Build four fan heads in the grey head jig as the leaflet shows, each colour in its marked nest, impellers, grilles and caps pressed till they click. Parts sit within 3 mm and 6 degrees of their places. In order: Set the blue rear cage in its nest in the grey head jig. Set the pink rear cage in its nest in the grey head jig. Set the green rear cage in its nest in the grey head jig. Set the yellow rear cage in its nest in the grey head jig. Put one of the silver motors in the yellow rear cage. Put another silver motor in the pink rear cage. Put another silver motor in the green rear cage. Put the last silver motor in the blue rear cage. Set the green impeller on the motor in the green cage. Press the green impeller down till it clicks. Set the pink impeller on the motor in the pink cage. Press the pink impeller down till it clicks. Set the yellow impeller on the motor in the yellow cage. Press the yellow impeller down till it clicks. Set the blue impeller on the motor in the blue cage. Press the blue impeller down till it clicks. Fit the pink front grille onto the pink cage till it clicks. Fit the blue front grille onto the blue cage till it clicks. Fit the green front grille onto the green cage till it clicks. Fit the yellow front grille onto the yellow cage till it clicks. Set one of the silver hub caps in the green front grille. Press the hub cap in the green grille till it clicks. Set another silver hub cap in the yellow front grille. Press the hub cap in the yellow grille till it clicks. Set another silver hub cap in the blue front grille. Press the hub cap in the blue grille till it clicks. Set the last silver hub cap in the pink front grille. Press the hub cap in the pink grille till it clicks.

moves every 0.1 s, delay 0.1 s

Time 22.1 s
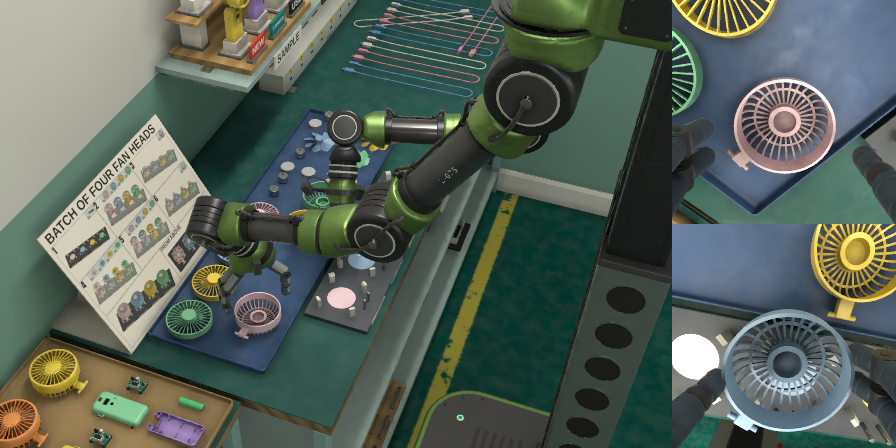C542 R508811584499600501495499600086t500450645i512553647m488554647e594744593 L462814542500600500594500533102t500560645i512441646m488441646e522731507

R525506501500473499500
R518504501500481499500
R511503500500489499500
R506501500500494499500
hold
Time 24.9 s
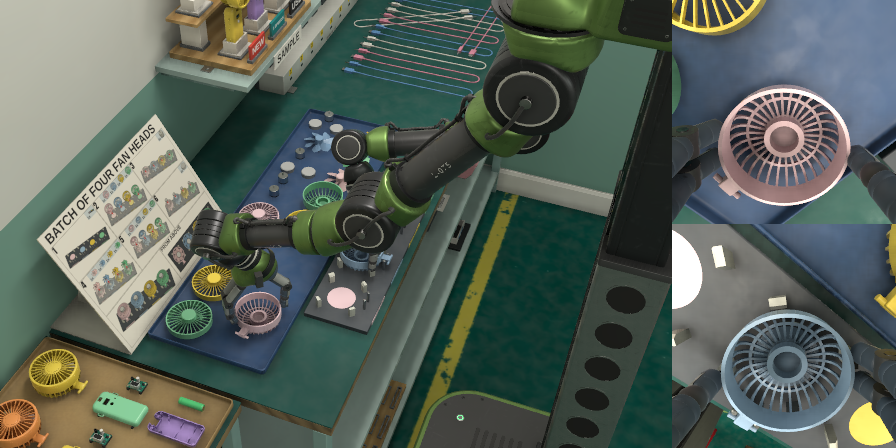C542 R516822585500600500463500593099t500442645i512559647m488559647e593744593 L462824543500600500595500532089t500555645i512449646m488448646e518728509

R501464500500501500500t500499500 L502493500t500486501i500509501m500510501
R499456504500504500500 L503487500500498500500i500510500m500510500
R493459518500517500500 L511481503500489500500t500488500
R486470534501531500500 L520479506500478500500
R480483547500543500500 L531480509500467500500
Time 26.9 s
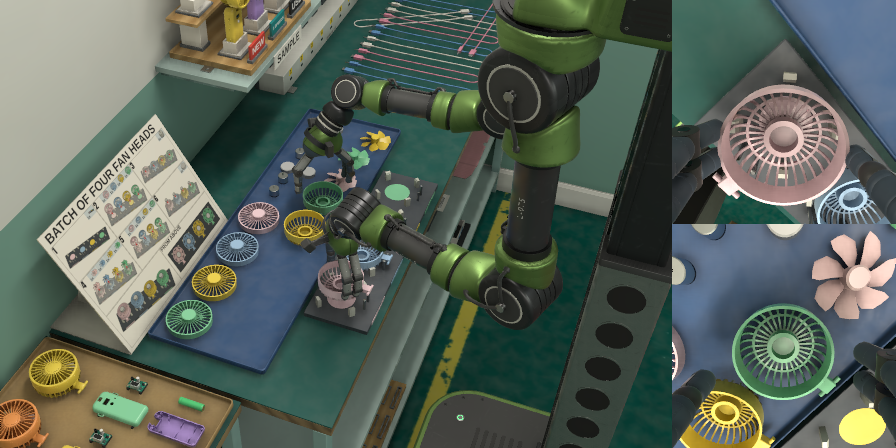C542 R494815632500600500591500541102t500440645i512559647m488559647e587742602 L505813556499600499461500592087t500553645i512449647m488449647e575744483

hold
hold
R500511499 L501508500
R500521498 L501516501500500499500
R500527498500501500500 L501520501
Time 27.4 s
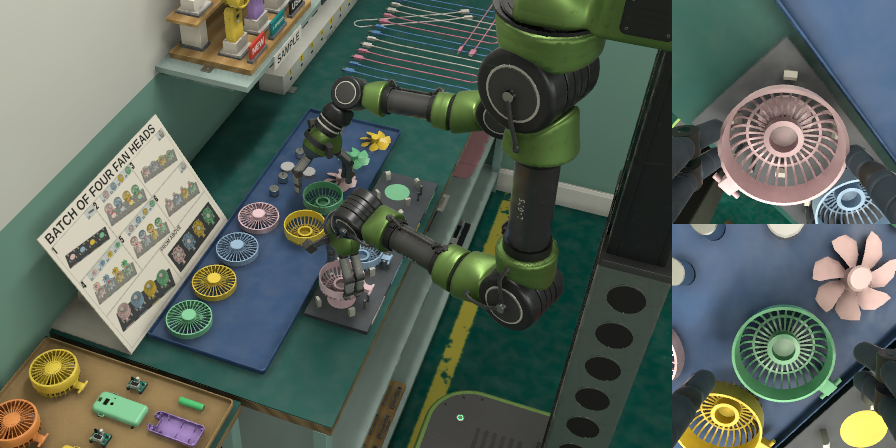C542 R494817632500600500591500541102t500440645i512559647m488559647e586742603 L505815557499600500460500592087t500553645i512449647m488449647e575744483

R500524499 L500518501
R501516499 L501516500
R501508499 L501513499
L502509499
hold
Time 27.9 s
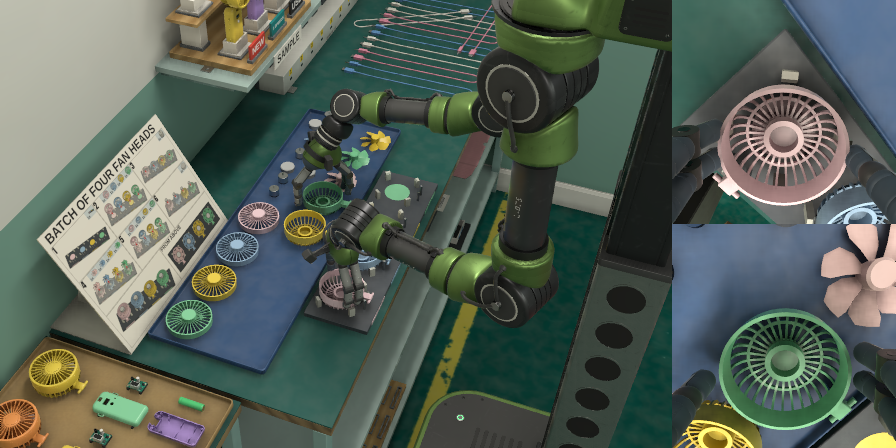C542 R494824632500600500592500540102t500440645i512559647m488559647e585741603 L505821557500600499460501592087t500553645i512449647m488449647e574745484

hold
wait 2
Rt500506500i500496500m500495500 Lt500494500i500505500m500505500
L501500499t500501500i500501500m500501500
Rt500506500i500496500m500495500 Lt500502500i500499500m500499500
Rt500506500i500496500m500495500 Lt500503500i500497500m500497500
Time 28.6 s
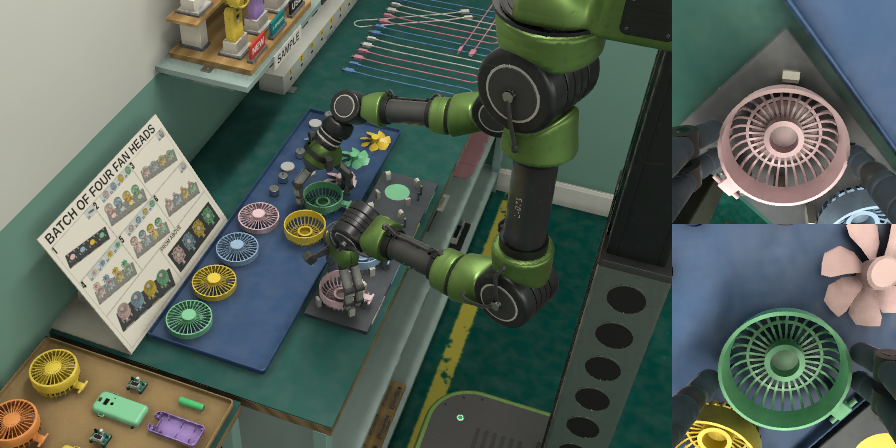C542 R494824632500600500592500540092t500446645i512555647m488555647e584741603 L505822557500600499460501592090t500555645i512448646m488448646e574745484

Rt500506500i500496500m500495500 L500498500t500503500i500496500m500496500
Rt500501500i500496500m500499500 L500496500t500506500i500493500m500493500
Rt500503500i500499500m500498500 L500491500t500504500
R501498500t500507500i500496500m500494500 L501485500
R501493500t500513501i500493501m500491501 L501478499
R501486500t500513501i500491501m500490501 L500471502
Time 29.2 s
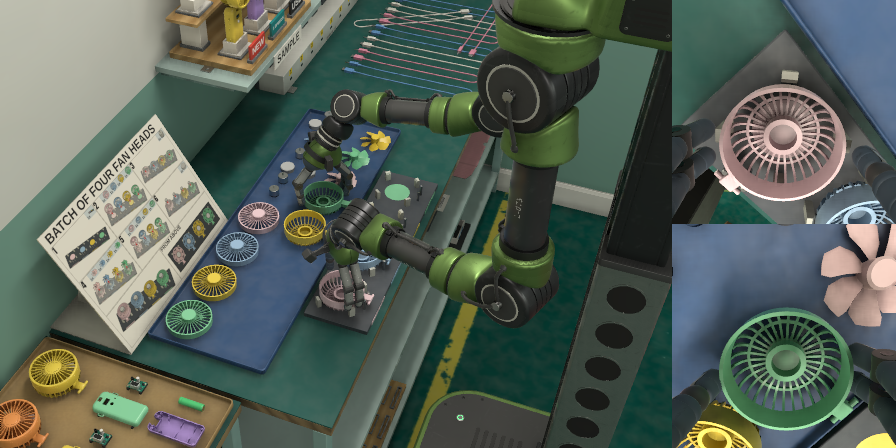C542 R494824632500600500592500540088t500448645i512553647m488553646e585741603 L505819557500600500460500592102t500560645i512441647m488441647e574745483

R503477500t500513500i500490500m500489500 L495469515500505500500
R508470501m500488500 L488471531500511500500
R525469505 L480479550500518500500
R543471509 L474488564500523500500
R562477514 L471495574500526500500
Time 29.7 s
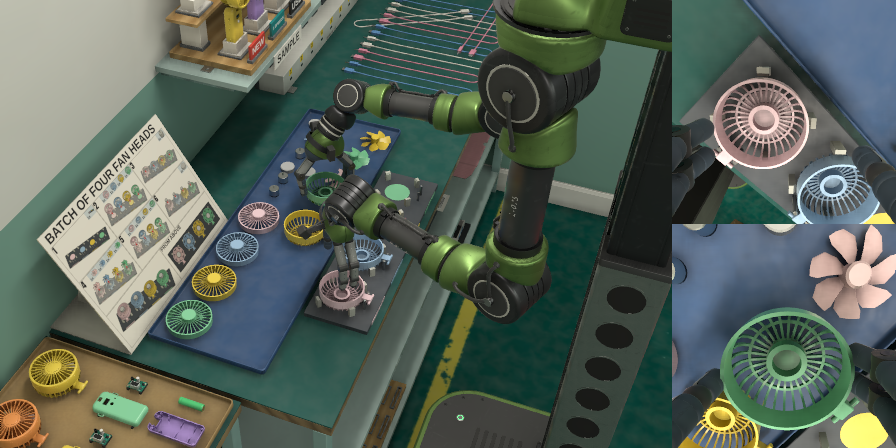C542 R498815633500600500592500540087t500449645i512553647m488553646e592743601 L501809566500600499471500596102t500560645i512441647m488441647e565745492

R576482516 L470500578500527500500
R584492517 L470506578501527500500
R586500517 L470511575501526500500
R574508514 L474514563501523500500
R558512511 L480514549501518500500
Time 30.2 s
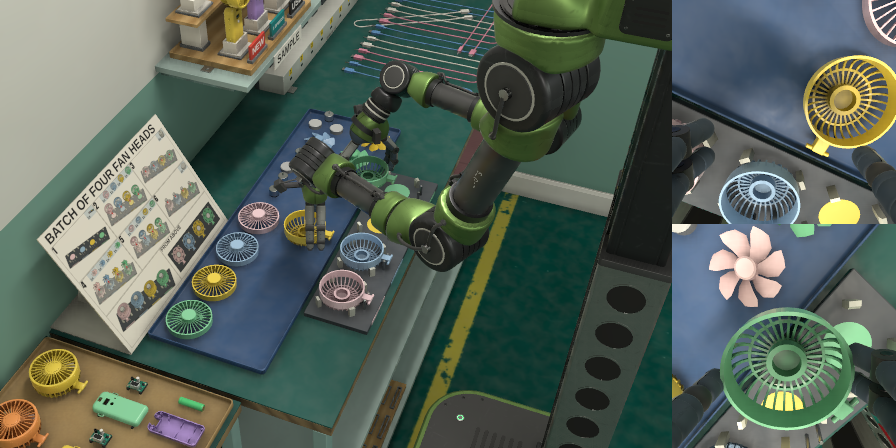C542 R527810639499600500592501540087t500449645i512553647m488553646e610745590 L489811596500600499507501600102t500560645i512441646m488441646e542736518

R536510506 L488510530
R520506503
L499501505501502500500
hold
hold
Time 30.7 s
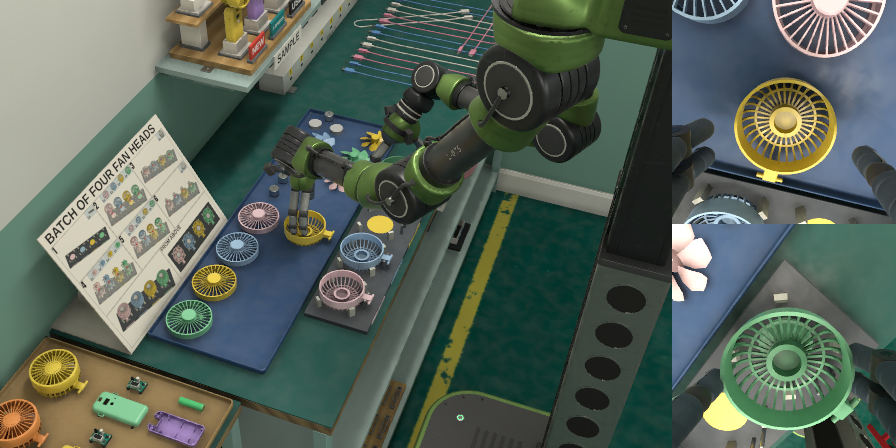C542 R538813642500600500592500540087t500449645i512553647m488553646e613745586 L485815606500600499519501598102t500560645i512441646m488441646e535730527

hold
R500500499
hold
L499500498
R499500498 L499500498
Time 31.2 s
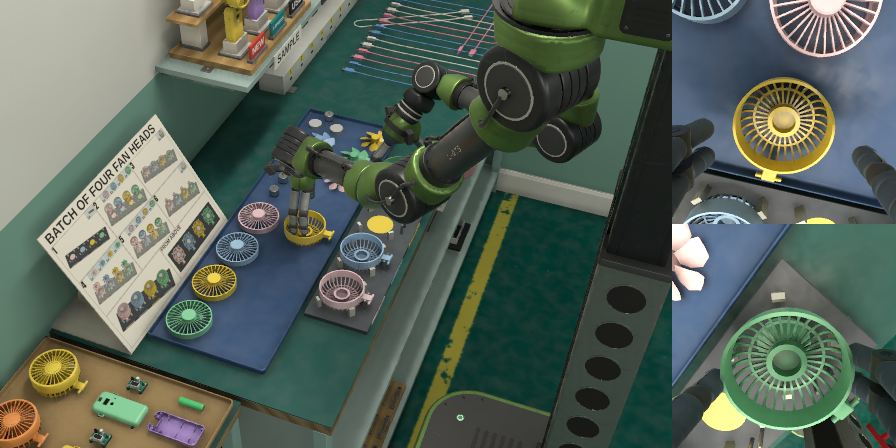C542 R538814642500600500592500540087t500449645i512553647m488553646e613745586 L485815606500600500519500598102t500560645i512441646m488441646e535730527

hold
hold
hold
hold
R500508499 L501510500
R500516500 L501521501
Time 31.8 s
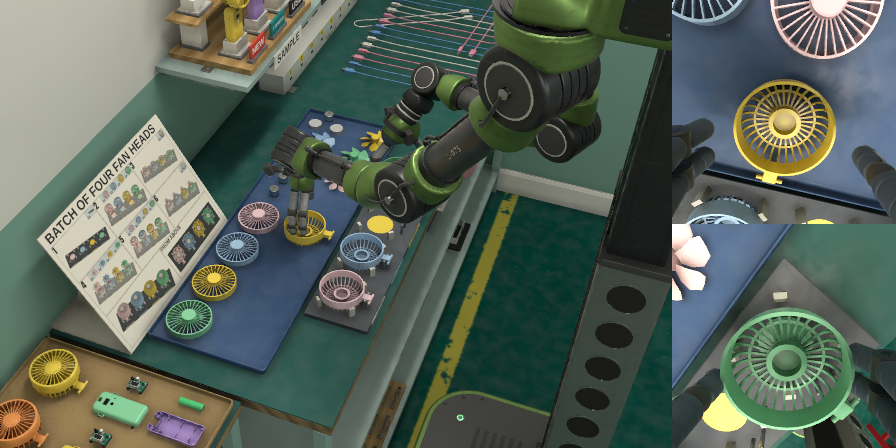C542 R538814642500600500592500540087t500449645i512553647m488553646e613745587 L484815606500600500519500598102t500560645i512441646m488441646e534730528

R500520500 L501526500
R500518500 L501523500
R500515499500500500500 L501515499
R501512499
R501508498 L501503498
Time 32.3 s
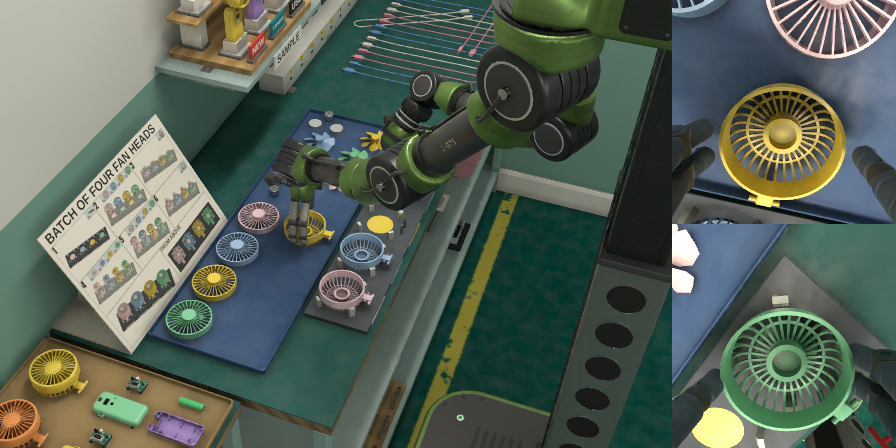C542 R538821642500600500592500540087t500449645i512553647m488553646e612745588 L484823607500600500519500598102t500560645i512441646m488441646e531726532

R501504499500500500500
hold
hold
hold
Rt500507500i500495500m500495500 Lt500495500i500505500m500505500
R501499499t500500501i500500501m500500501
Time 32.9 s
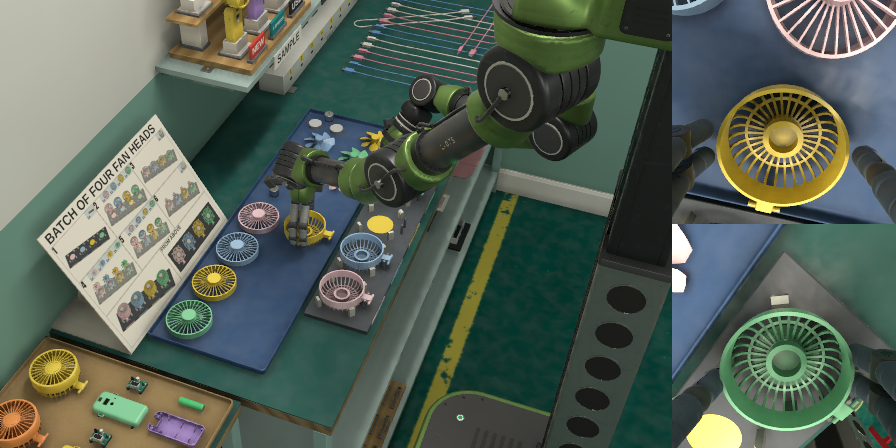C542 R538822642500600499592500540087t500449645i512553646m488553646e611745588 L484824607500600500519500598101t500559645i512442646m488442646e530726532

Rt500499500i500502500m500501500 Lt500495500i500505500m500505500
Rt500497500i500503500m500503500 Lt500494500i500505500m500505500
R501498499t500497500i500504500m500504500 Lt500494500i500505500m500505500
R500496499t500492500i500506500m500506500 Lt500494500i500506500m500506500
R500491499i500503500m500504500 Lt500497500i500502500m500502500
R500484499t500496500m500502500 L501498499t500493501i500505501m500506501
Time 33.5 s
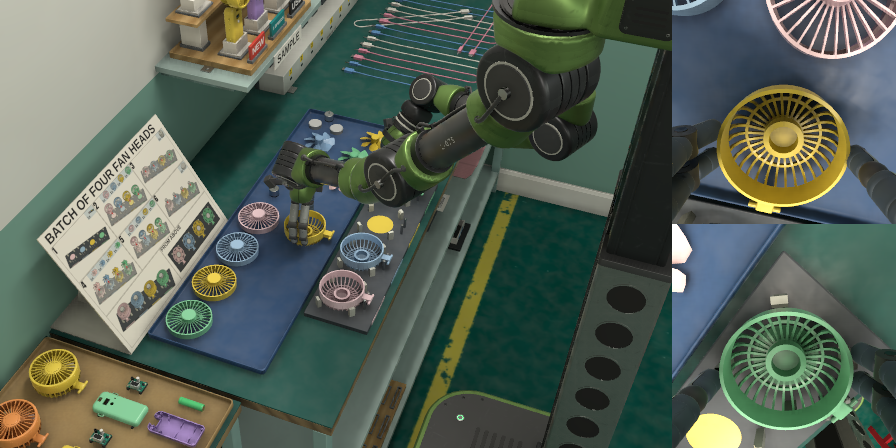C542 R538822642500600499592500540100t500442645i512559647m488559647e612745588 L484824607500600500519500598089t500553645i512448646m488447646e530726532

R501476499 L501492499t500488501i500509501m500509501
R504468500500501500500 L505485499t500487501i500510501m500510501
R518464503500503500500 L518478501t500487500i500510500m500511500
R532464507501505500500 L536474503t500488500
R542469509501507500500 L557474507
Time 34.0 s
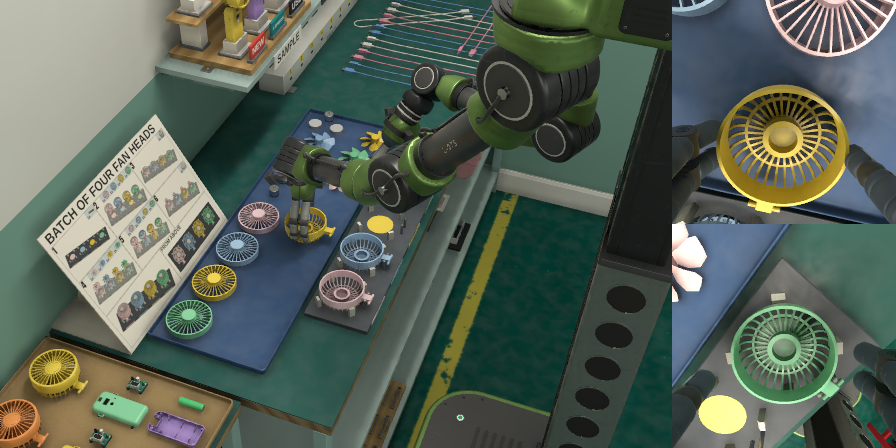C542 R540812643500600499592500539102t500439645i512559647m488559647e614744585 L487820607500600500519500598087t500552646i512448647m488448647e536730528

R542476509501507500500 L573477509
R530485506 L584485511
R517492503 L586492511
L575497510
L560499508
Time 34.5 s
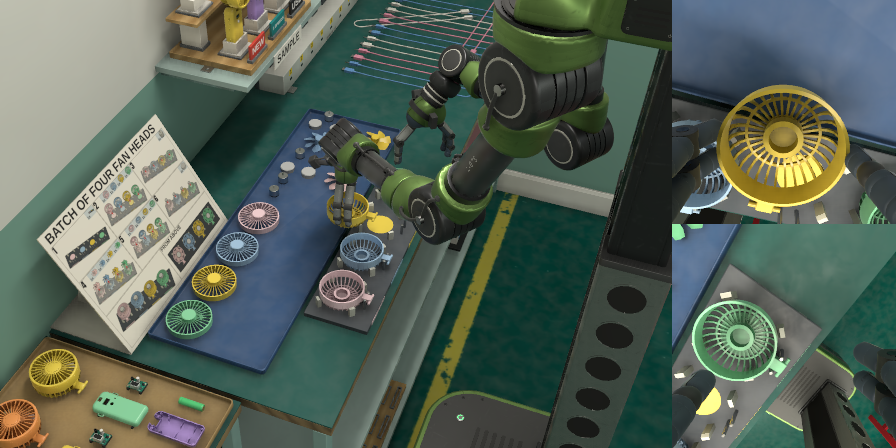C542 R552804645500600500595500532102t500439645i512559647m488559647e617744579 L515813611500600500519501598087t500552646i512448647m488448646e553739519

L538500505
hold
hold
L503499499
hold
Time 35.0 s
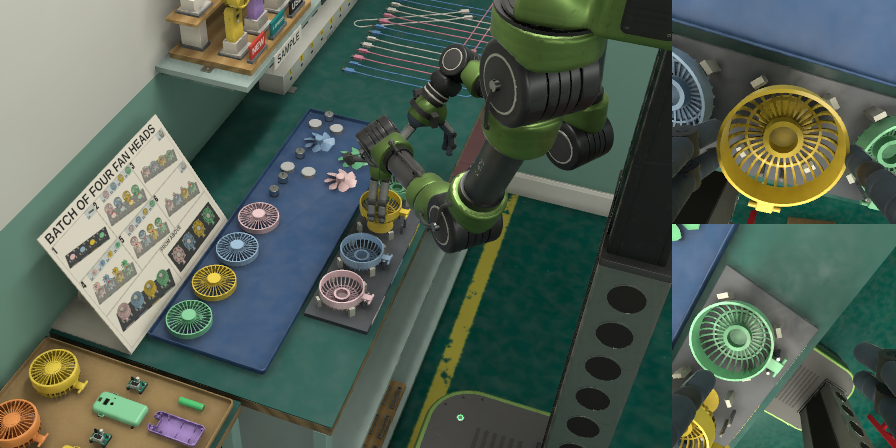C542 R552804646500600500595500532102t500439645i512559647m488559647e617744579 L527813613500600500519500598087t500552646i512448647m488448646e556740518

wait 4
R501499499
hold
hold
L501509499
L501518500
L501521500
L500519500
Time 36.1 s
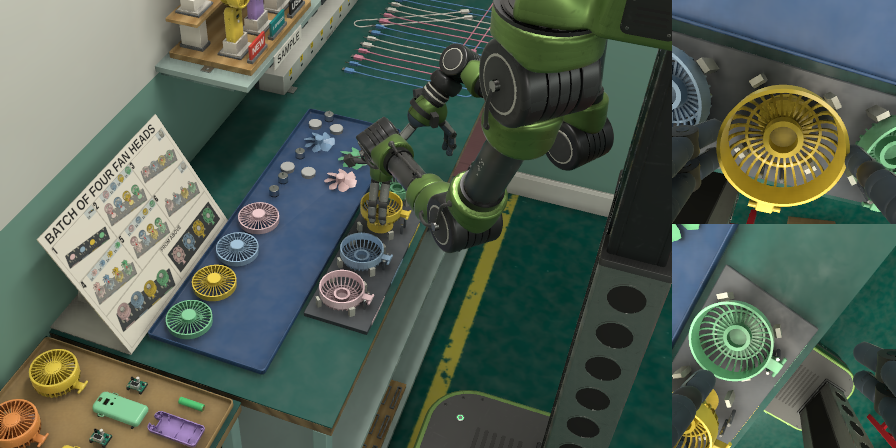C542 R553804646500600500595500532102t500439645i512559647m488559647e617744579 L527816613500600499519500598087t500552646i512448647m488448646e556739519

L500515499
L500513499
L500508499
L501504499
hold
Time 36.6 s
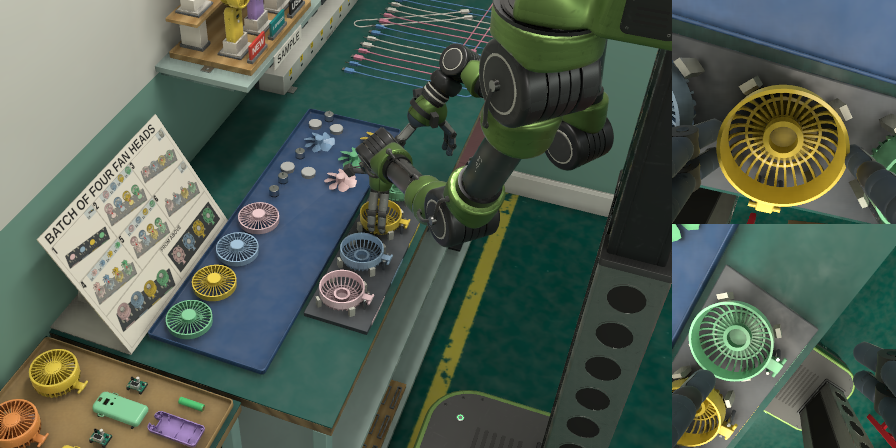C542 R553804646500600500595500532102t500439645i512559647m488559647e617744579 L527822614500600500519500598087t500552646i512448647m488448646e555738521

hold
R491491503500502500500t500504500i500496500m500496500 Lt500491500i500508500m500508500
R480482508500505500500t500512500i500488500m500488500 Lt500497500i500503500m500503500
R465469516500508500500t500512500m500488500 L501499499t500501500i500499500m500499500
R454459520500511500500t500512500i500488500m500488500 Lt500502500i500498500m500498500
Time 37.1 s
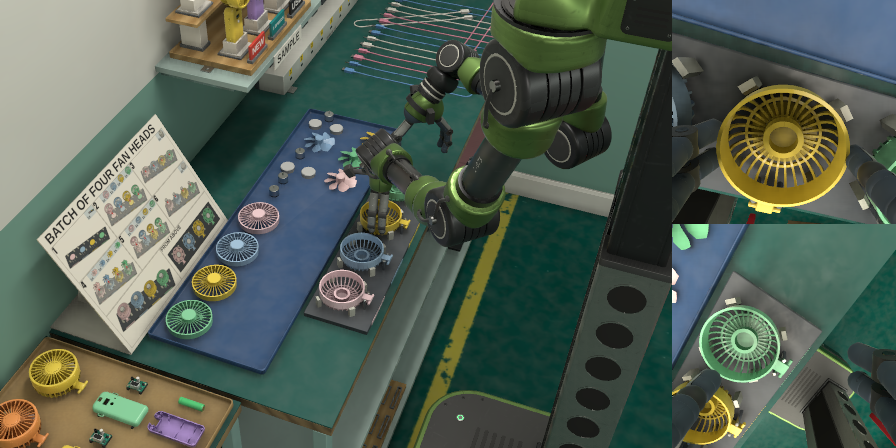C542 R548800648500600500596500528084t500449645i512550647m488550646e615744582 L527822614500600500519500598089t500553645i512447646m488447646e555738521

R444450525500513500500t500512500i500488500m500488500 L500498499t500503500i500497500m500497500
R438445527500515500500t500512500i500488500m500488500 L500496499t500504500i500496500m500496500
R434442529500515501500t500512500i500488500m500488500 L500488499t500506500i500494500m500495500
R433441529500516501500t500512500i500488500m500488500 L500479498i500496500
R432440529500516501500t500512500i500488500m500488500 L499466497
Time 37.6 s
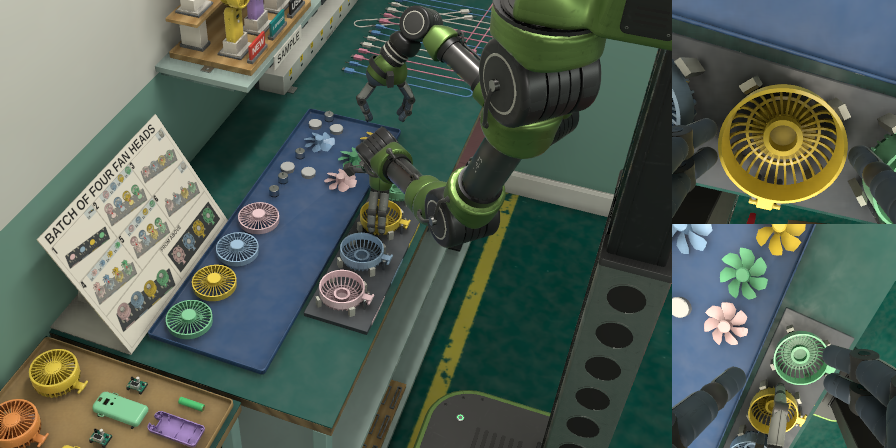C542 R525780659501600500599499510050t500466646i512533647m488533647e600744600 L527819614500600500519500598101t500559645i512441646m488442646e555739520

R432440529500516501500t500501500i500499500m500499500 L495456493
R432439529500516501500t500505499i500496499m500496499 L484446483500497500500
R434441528501516501500t500504500i500496500m500497500 L471439472500495500500
R442447525501514500500m500495500 L462435463500493500500
R452456520501511500500t500503500i500496500m500496500 L457433458500493500500
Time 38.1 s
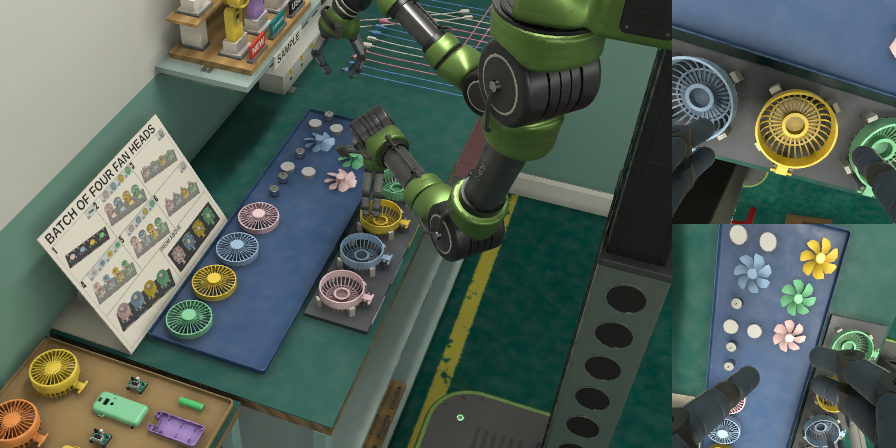C542 R499758670500600500599499489034t500475645i512525647m488526646e577736617 L520800607500600500515500599102t500560645i512441646m488441646e556741512

R465467514500508501500t500502500m500499500 L456433456500493500500
R476476510500506501500t500507498i500495499m500496499 L456433456499493500500
R487485505t500502500i500498500m500499500 L456433456499493500500
R494492502t500499500i500500501m500499500 L455432457499493500500
Ri500501501 L455432457499492500500
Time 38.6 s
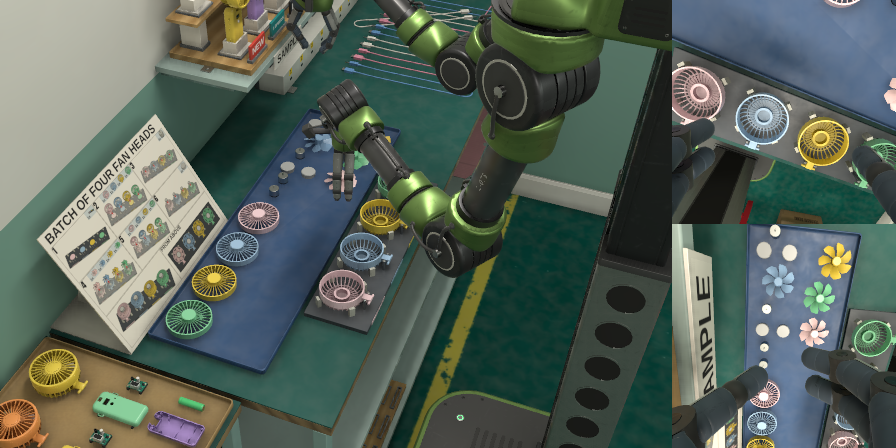C542 R489749675500600499598500481026t500479645i512521646m488523646e568730623 L505777593500600501507499600102t500560645i512441646m488441646e555742508

Ri500501500 L455432457499492500500
L455433456499492500500
L456434457499493500500
L462443463499494500500
L469454470499495500500
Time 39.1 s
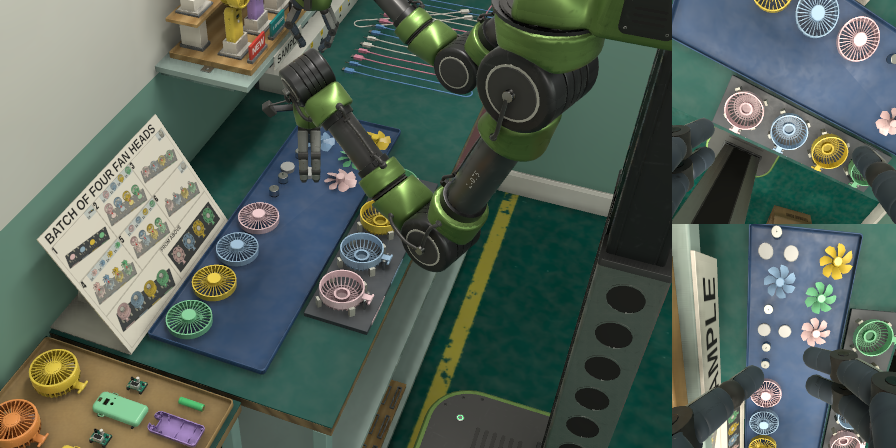C542 R488749675500600500598500481029t500476645i512523647m488523646e568730623 L486749575500600501496499600102t500560645i512441646m488441646e543739510

L481471481
R501499499 L490484489
hold
hold
hold
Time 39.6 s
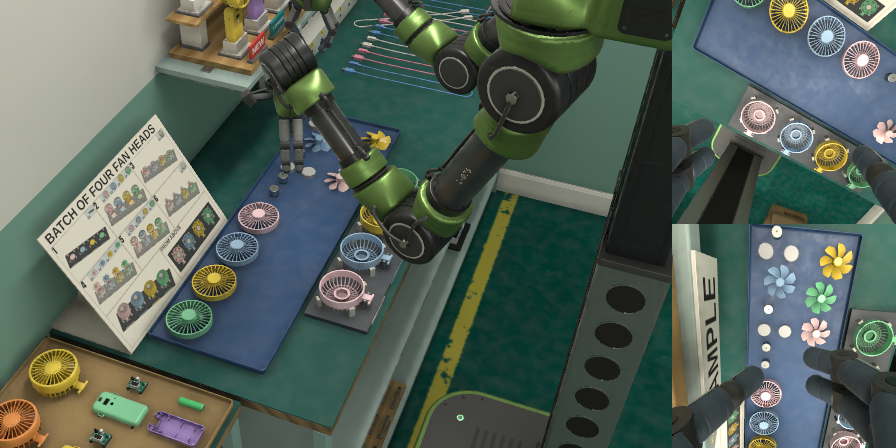C542 R488749675500600500598500481029t500476645i512523647m488523646e568730623 L481742571500600500493500600102t500560645i512441646m488441646e538737511

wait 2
R501501499 L501502499
R501506499e499506500 L501506499e499506500
R501512499e499512500 L501512499e499512500
R501518499e498519500 L501518499e498520501
R500524499e498524500 L501524499e499525501
